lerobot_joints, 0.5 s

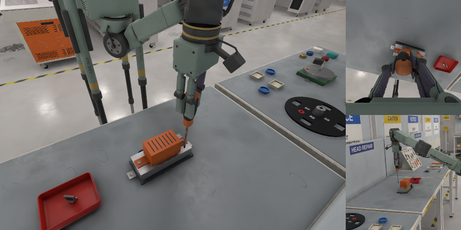R joints -39 119 81 76 63 105 -59, 763 -43 244, 0 0 -100, 27 -96 0, 31. Torso joints 605. Base. Camera 1000 -266 499, -60 44 -67, 56 83 4
{"j1.pos": -38.9, "j2.pos": 119.0, "j3.pos": 80.7, "j4.pos": 75.9, "j5.pos": 63.0, "j6.pos": 104.8, "j7.pos": -59.0, "grip.pos": 26, "t1.pos": 604.7, "forward.pos": 0.0, "left.pos": 0.0, "turn_left.pos": 0.0}

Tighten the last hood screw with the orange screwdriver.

{"j1.pos": -47.4, "j2.pos": 118.6, "j3.pos": 76.8, "j4.pos": 85.2, "j5.pos": 61.5, "j6.pos": 104.0, "j7.pos": -114.1, "grip.pos": 0, "t1.pos": 605.2, "forward.pos": 0.1, "left.pos": 0.0, "turn_left.pos": 0.0}
